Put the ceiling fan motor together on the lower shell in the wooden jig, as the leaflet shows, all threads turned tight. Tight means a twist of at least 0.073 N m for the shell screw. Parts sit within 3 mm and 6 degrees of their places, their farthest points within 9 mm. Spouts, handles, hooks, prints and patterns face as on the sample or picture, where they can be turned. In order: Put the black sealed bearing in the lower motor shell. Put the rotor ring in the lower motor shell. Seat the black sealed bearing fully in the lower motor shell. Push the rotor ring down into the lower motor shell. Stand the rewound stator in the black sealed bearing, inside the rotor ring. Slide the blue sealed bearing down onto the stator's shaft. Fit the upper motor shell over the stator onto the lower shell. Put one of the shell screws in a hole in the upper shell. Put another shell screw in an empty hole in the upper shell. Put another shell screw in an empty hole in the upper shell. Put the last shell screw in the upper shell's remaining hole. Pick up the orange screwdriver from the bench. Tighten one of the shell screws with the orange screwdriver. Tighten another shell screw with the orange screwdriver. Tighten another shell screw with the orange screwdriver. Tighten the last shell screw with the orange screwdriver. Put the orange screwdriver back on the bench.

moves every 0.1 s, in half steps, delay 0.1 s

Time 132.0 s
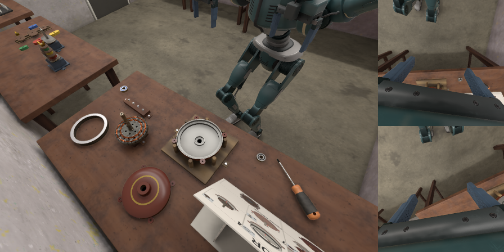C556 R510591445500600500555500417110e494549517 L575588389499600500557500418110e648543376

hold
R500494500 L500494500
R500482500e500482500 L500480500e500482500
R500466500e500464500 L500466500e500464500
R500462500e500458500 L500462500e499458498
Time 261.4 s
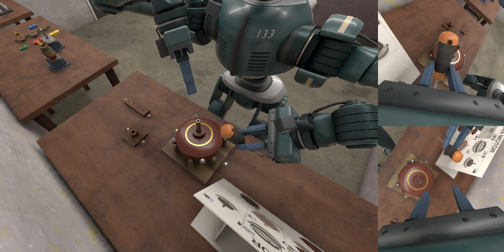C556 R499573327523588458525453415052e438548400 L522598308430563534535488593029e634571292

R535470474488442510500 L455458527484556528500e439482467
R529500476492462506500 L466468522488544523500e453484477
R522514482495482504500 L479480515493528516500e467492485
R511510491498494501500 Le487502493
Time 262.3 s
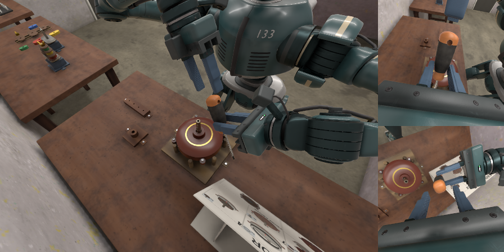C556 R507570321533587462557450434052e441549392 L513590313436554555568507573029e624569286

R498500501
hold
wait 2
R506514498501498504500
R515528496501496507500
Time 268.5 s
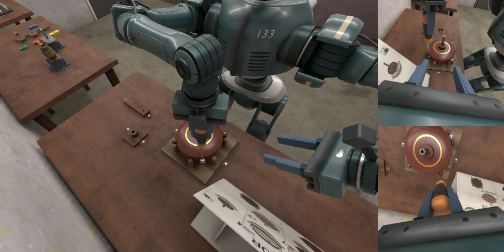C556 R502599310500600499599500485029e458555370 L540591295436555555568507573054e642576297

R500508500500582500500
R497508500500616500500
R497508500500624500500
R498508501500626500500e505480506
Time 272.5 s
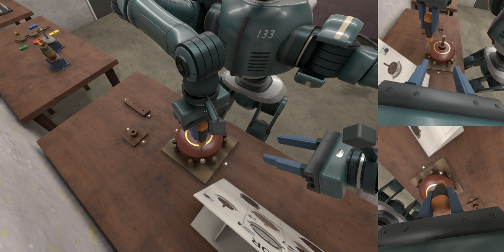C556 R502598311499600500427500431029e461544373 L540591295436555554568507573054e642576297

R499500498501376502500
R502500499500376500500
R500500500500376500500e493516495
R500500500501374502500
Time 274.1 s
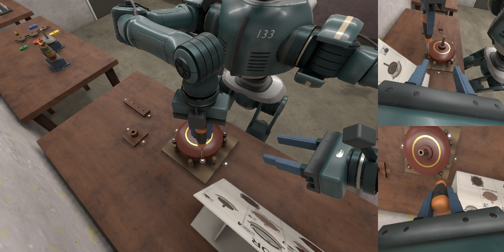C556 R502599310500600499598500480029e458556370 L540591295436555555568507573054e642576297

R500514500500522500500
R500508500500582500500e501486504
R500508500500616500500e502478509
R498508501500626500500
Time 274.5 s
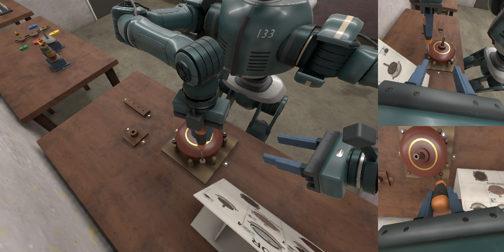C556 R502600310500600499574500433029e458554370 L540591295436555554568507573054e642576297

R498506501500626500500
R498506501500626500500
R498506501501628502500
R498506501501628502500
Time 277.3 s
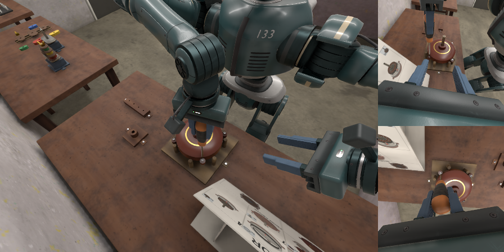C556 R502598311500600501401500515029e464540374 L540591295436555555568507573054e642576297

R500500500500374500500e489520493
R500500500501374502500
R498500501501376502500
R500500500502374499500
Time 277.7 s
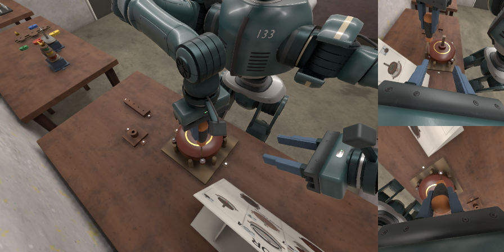C556 R502598311499600500427499432029e461545373 L540591295436555554568507573054e642576297

R500500500502374499500
R500500500501374502500
R500500500501374502500
R500500500500374500500e493518495
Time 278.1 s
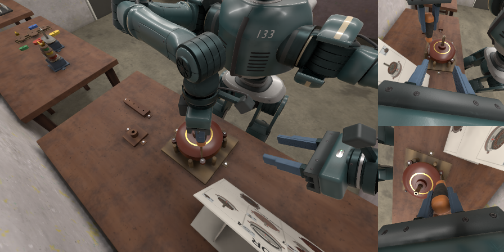C556 R502598311499600500508500400029e459551371 L540591295436555555568507573054e642576297

R500500497500374500500
R502500499500374500500
R502500499501374502500
R502500499503382500500
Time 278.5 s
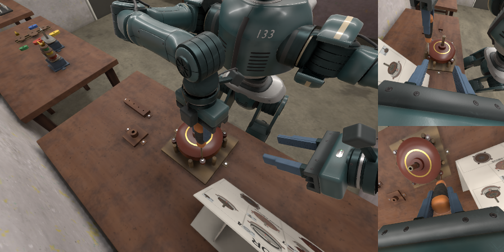C556 R502598310499600499589500454029e458555370 L540591295436555555568507573054e642576297

R500500500500424500500
R500500500500470500500
hold
hold
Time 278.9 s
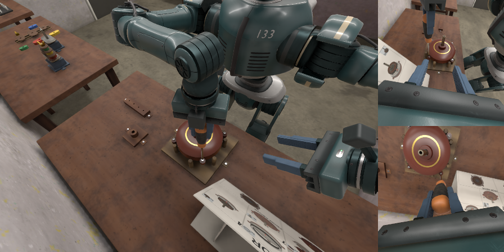C556 R502598310500600499597500475029e458556369 L540591295436555555568507573054e642576297

R500510500500482500500
R501520502500474500500
R500516500500522500500
R500508500500582500500e501486504
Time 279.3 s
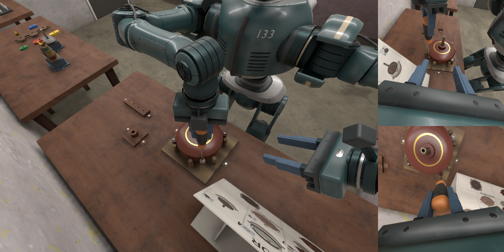C556 R502600310500600499595500470029e457557369 L540591295436555554568507573054e642576297

R498508501500616500500e502480506
R498508501500626500500e502482506
R497508500500626500500e504484505
R498508501500626500500e507480505
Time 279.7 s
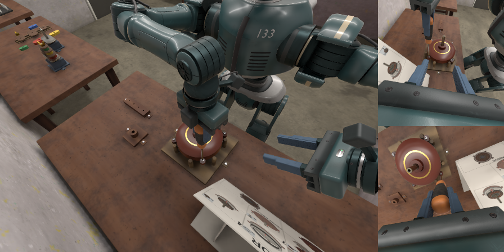C556 R502600310500600499548499412029e458553371 L540591295436555554568507573054e642576297

R497508503500626500500
R497508503501626502500
R498508501503624500500
R498508501503626500500
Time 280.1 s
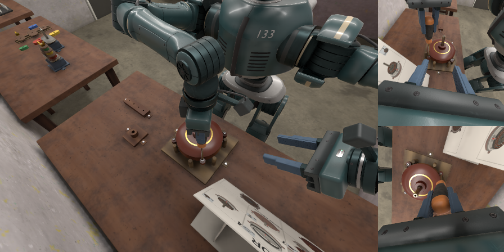C556 R502600310500600499463499407029e459549372 L540591295436555554568507573054e642576297

R500508503503626500500
R500506503503626500500e514474504
R500506503503626500500
R500506503503626500500
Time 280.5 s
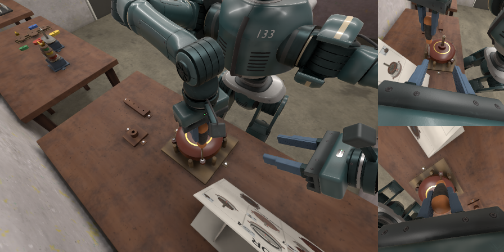C556 R502600310500600499402500480029e461544373 L540591295436555555568507573054e642576297

R500506503503626500500
R500506503503628497500e519472505
R501506502503628497500
R501506502502626499500
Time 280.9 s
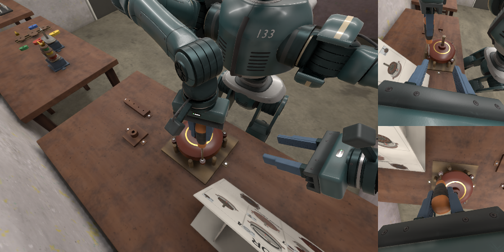C556 R502600310501600500416501555029e464538375 L540591295436555555568507573054e642576297

R503506500502626499500
R502506499502626499500
R502506499502626499500
R500504500500614497500
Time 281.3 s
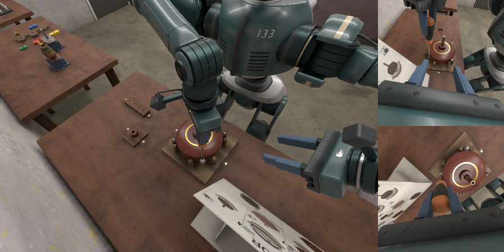C556 R502600310501600500490500600029e469533376 L540591295436555555568507573054e642576297

R500494500499552498500
R501486502500484500500
R503486500502424499500
R501494502502392499500e481522492
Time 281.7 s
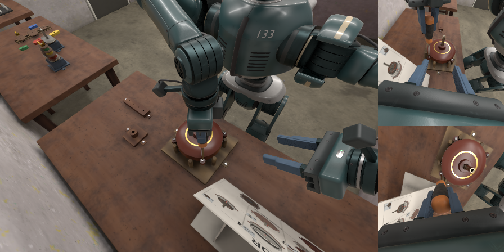C556 R503598311501600500490500600029e469533377 L540591295436555555568507573054e642576297

R498500501501378502500
R498500501501376502500
R500500500500376500500
R500500500500376500500
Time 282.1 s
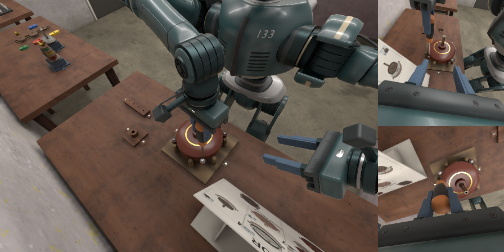C556 R502598311501600501411500546029e465538375 L540591295436555554568507573054e642576297

R500500503500376500500
R500500503501374502500
R498500501501374502500e489522493
R500500500503374500500
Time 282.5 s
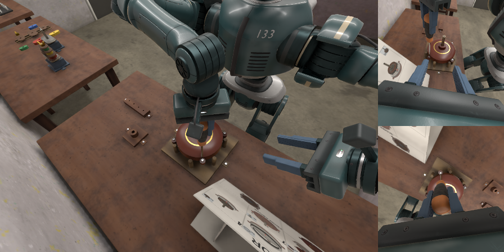C556 R502598311499600501404499471029e462544373 L540591295436555554568507573054e642576297

R500500500502374499500
R499500498502376499500
R499500498500374500500
R502500499500374500500
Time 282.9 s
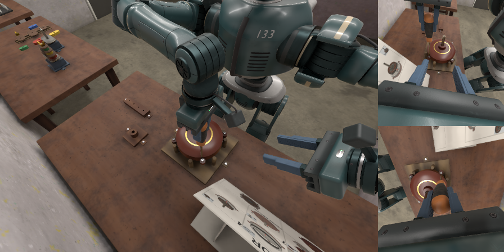C556 R502598311499600500463500407029e460549371 L540591295436555555568507573054e642576297

R500500500500374500500e493514498
R500500500500374500500
R500500500501374502500
R502500499501376502500
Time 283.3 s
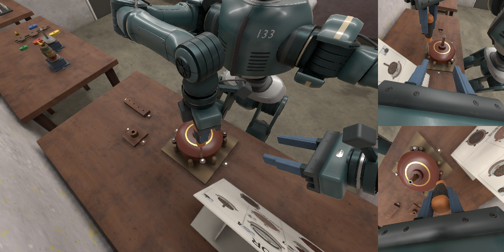C556 R502598311499600499550500414029e458553371 L540591295436555555568507573054e642576297

R502500499500374500500
R502500499500384500500
R500500500500424500500
R500500500501468502500
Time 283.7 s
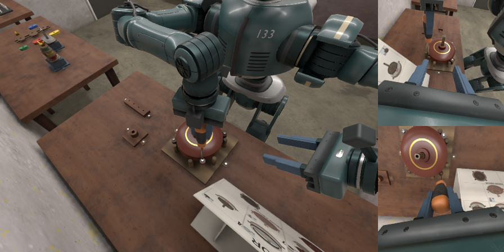C556 R502598310500600498596500472029e457557370 L540591295436555555568507573054e642576297

hold
hold
R502510499500482500500
R502518499500474500500
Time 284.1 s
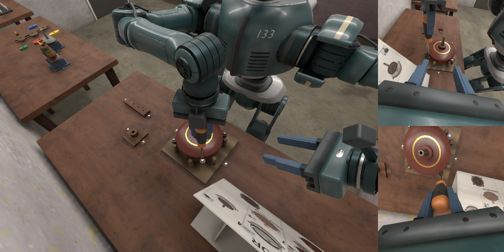C556 R502599310499600499598500479029e458557369 L540591295436555555568507573054e642576297

R500516500500520500500
R498508501499582498500
R498508501499618498500e501480507
R498508501500626500500e504480505
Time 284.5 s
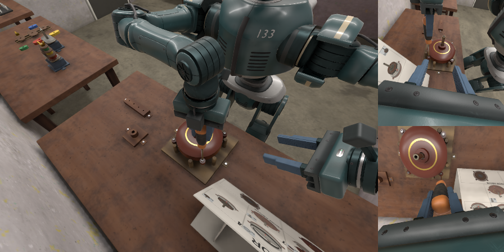C556 R502600310500600498581499442029e457556370 L540591295436555554568507573054e642576297

R498508501500626500500e505482503
R498508501500626500500e505484503
R497508500502626499500e507480505
R498508501502626499500e507482502
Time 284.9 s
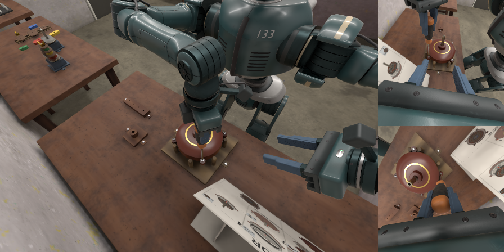C556 R502600310499600499506499400029e458552371 L540591295436555554568507573054e642576297

R498508501503626500500e508482504
R500508503503626500500
R500508503503628500500
R500506503503626500500
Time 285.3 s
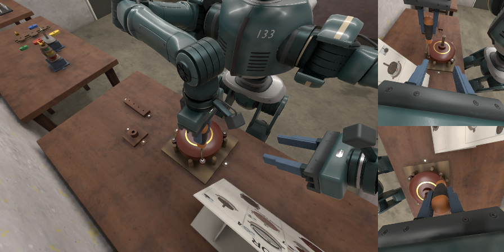C556 R502600310500600499427499432029e460548372 L540591295436555555568507573054e642576297

R500506503503626500500
R500506503503626500500
R500506503503628500500e515474506
R500506503502626499500
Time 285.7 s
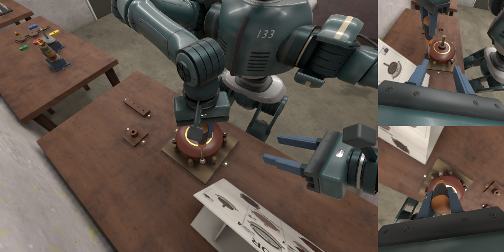C556 R502600310500600500401500514029e462543373 L540591295436555555568507573054e642576297

R501506502503626497500
R501506502503626497500e521472506
R501506502502626499500
R501506502502628499500
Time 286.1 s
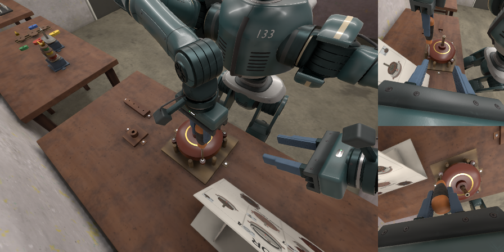C556 R502600310500600500457500590029e466537375 L540591295436555555568507573054e642576297

R502506499500628497500
R502504499500616497500
R502494499502554499500
R503486500502482499500
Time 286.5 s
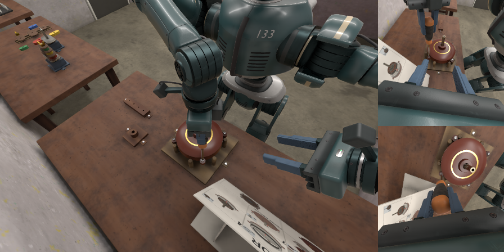C556 R503600310501600501512499599029e470532376 L540591295436555555568507573054e642576297

R501486502502424499500
R498494501500394500500
R498500501500380500500
R498500501500374500500
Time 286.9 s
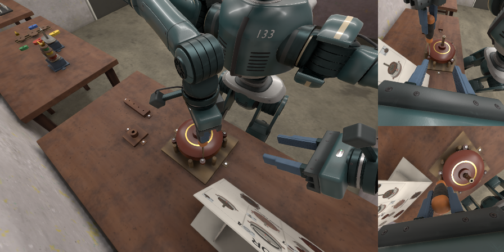C556 R502598311501600501440500580029e466537375 L540591295436555555568507573054e642576297

R500500503500374500500e485524491
R501500502501374502500
R500500500501374502500
R500500500500374500500
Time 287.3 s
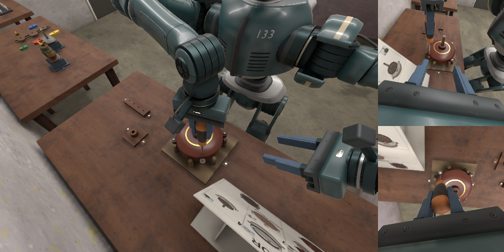C556 R502598311500600501401499514029e463542373 L540591295436555554568507573054e642576297

R498500501502374499500
R498500501500374500500
R499500498501374502500
R499500498501374502500e493518495
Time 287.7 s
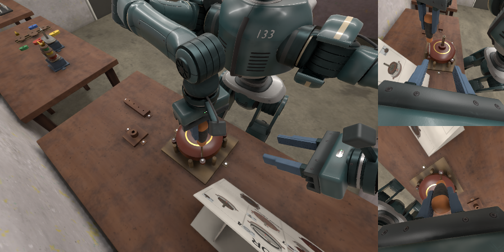C556 R502598311499600501435500424029e460548372 L540591295436555554568507573054e642576297

R500500500500374500500
R500500500502376499500
R500502500503376500500
R502500499501374502500
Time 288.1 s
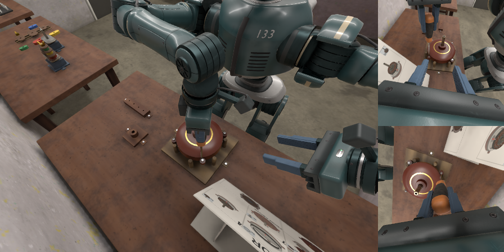C556 R502598311499600500507500400029e459552370 L540591295436555555568507573054e642576297

R502500499500374500500
R500500500500374500500
R500500500500374500500e497510497
R502500499500382500500
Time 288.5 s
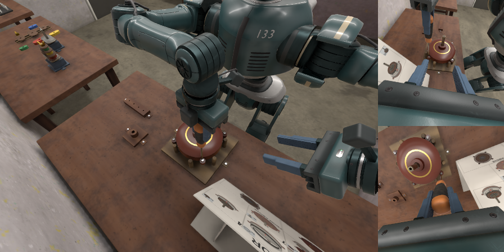C556 R502598310500600499583500444029e458556370 L540591295436555555568507573054e642576297

R502500499500424500500
hold
hold
hold
